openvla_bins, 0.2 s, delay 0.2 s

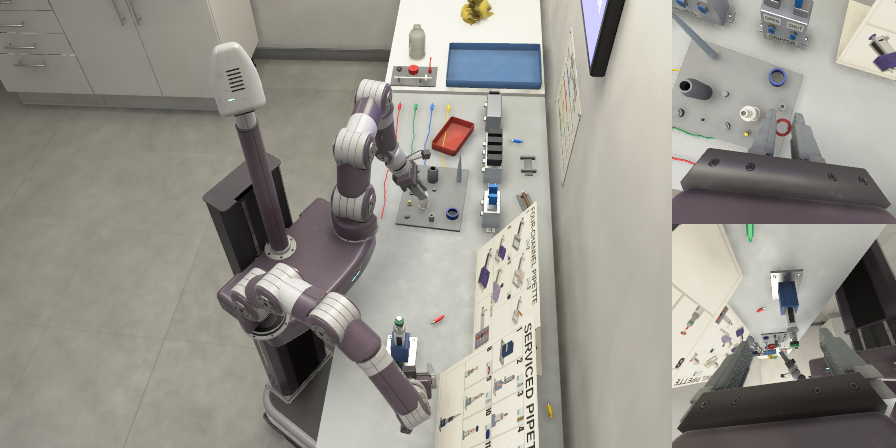R 182 369 1605, 7 -16 99, -99 7 8, 94. L 280 -103 2081, 57 56 61, -9 77 -63, 24. Base. Camera 1707, -10 -64 -76

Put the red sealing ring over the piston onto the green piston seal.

128 128 128 128 128 128 255 132 150 102 130 146 151 54 128 128 128
